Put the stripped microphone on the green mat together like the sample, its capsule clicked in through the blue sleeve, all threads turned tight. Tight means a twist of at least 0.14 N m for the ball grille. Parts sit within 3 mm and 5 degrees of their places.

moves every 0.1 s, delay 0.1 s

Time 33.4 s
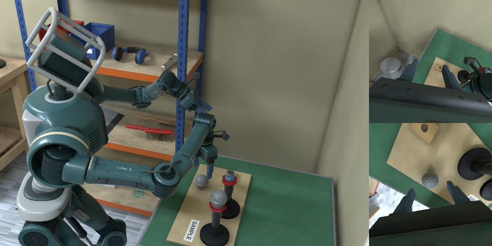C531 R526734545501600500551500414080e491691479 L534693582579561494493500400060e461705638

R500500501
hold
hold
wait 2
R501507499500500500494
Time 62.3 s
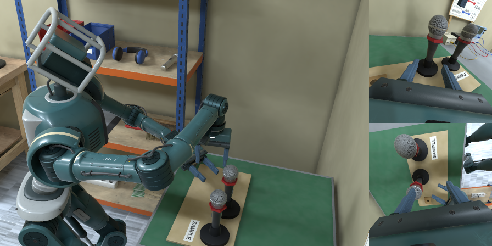C531 R529697510501600501402501521077e486658449 L532728528563523426424499435058e453724629

hold
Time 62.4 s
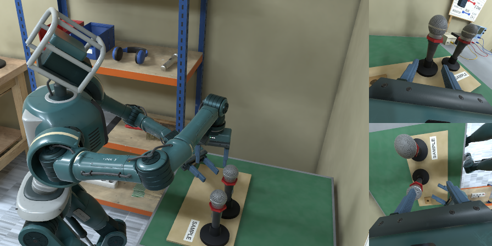C531 R529697510501600501402501521077e486658449 L532728528563523426424499435058e453724629

done
